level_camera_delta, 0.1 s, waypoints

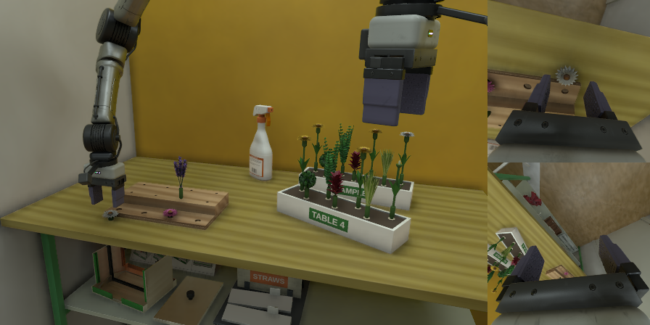R 187 67 464, 0 100 0, -63 0 -78, 94. L -370 394 967, 0 100 0, -95 0 30, 58. Base. Camera 454, 0 28 96, 100 -1 0

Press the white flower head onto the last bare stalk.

L501500501499500500500 B500500500
